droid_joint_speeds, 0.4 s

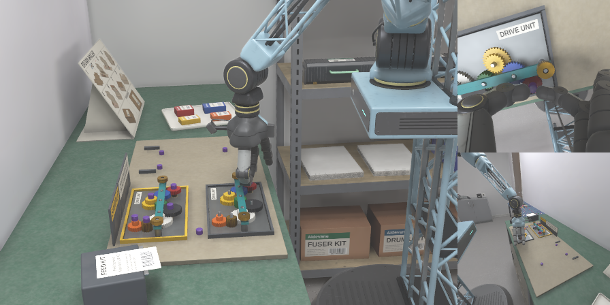R joints -78 47 -57 131 64 40 73, 466 231 51, -1 -5 -100, -18 -98 5, 8, tips 0 -18 158, 30 110 169, 0 13 160, -30 110 169. Torso joints 522. Base. Camera 407 1512 639, 8 -92 -37, -100 -7 -3

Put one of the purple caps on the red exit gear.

[-0.01, -0.01, -0.01, 0.00, -0.02, 0.01, 0.01, 0.93, 0.000, -0.006, 0.003, 0.000, -0.013, 0.013, 0.000, 0.009, 0.003, 0.000, 0.000, 0.000, 0.000, 0.000, 0.000, 0.000]
